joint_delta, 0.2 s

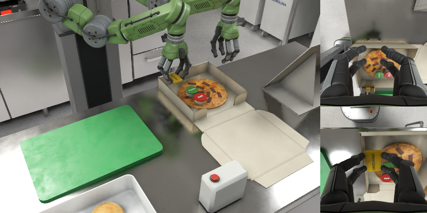R joints -47 20 27 69 111 158 67, 421 163 87, 0 -1 -100, -2 100 -1, 35, tips 18 -26 146, 18 25 147, -18 26 146, -18 -26 146. L joints 27 -20 82 53 64 -152 -143, 439 381 120, 0 0 -100, 100 0 0, 34, tips 18 25 147, 18 -25 147, -18 -26 147, -18 25 147. Torso joints 778. Base. Camera 1296 -391 780, -67 38 -63, 49 87 0

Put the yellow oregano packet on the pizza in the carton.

R461616384472581409618485t500505499i500491498m500491498r500510497 L500500501499501500501501t500500500i500500500m500500500r500500500 B500500500
